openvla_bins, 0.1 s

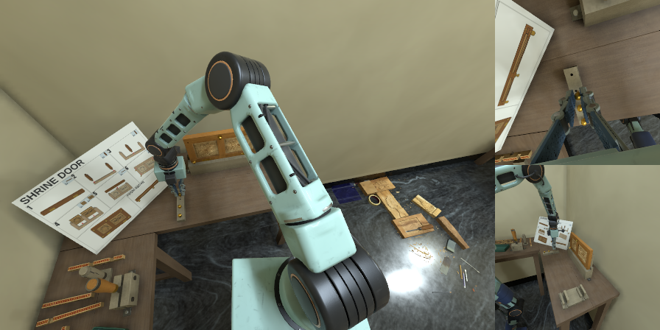R -281 108 821, -7 62 78, 97 -13 20, 12. Base. Camera 794, 0 -60 -80

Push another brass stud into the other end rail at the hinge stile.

140 124 128 132 117 134 0 128 128 128
